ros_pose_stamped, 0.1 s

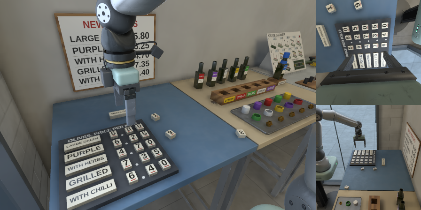R 424 157 176, 0 1 -100, -100 2 0, 90. Base. Camera 53 264 413, 76 -42 -50, -47 -88 2
pose: {position: {x: 0.4238, y: 0.1575, z: 0.1762}, orientation: {x: -0.701, y: 0.714, z: 0.001, w: 0.003}}
gripper: {position: 0.0898}
base: {forward: 0.0000, left: 0.0000, turn_left: 0.000}

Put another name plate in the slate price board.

pose: {position: {x: 0.4416, y: 0.1312, z: 0.1942}, orientation: {x: -0.700, y: 0.714, z: -0.001, w: 0.002}}
